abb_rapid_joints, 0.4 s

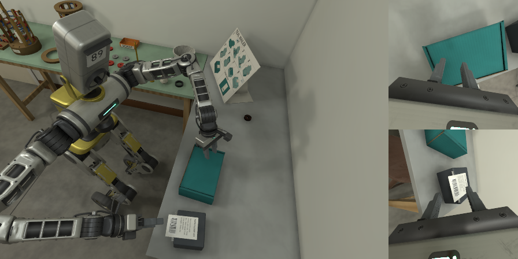R joints 128 79 -141 116 -73 15 -100, 495 -259 106, 68 55 -48, 47 18 86, 56. L joints 112 22 -108 79 -76 73 34, 554 83 140, 25 -9 -97, -33 -94 0, 35. Torso joints 278. Base. Camera 656 -395 907, -23 57 -79, 89 45 7
T_ROB_R: MoveAbsJ [128.2,79.5,-141.0,116.4,-72.8,15.1,-100.3], vmax, fine, tool0;
T_ROB_R: g_MoveTo 56.0;
T_ROB_L: MoveAbsJ [112.4,22.3,-107.7,78.7,-76.3,73.3,34.3], vmax, fine, tool0;
T_ROB_L: g_MoveTo 35.4;
Set_torso [277.8];
Set_base [0.0,0.0,0.0];

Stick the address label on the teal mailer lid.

T_ROB_R: MoveAbsJ [113.6,71.5,-128.4,109.5,-72.5,12.2,-98.6], vmax, fine, tool0;
T_ROB_L: MoveAbsJ [112.6,22.3,-107.7,78.6,-76.2,73.4,34.3], vmax, fine, tool0;
Set_torso [276.3];
Set_base [0.1,0.0,0.0];
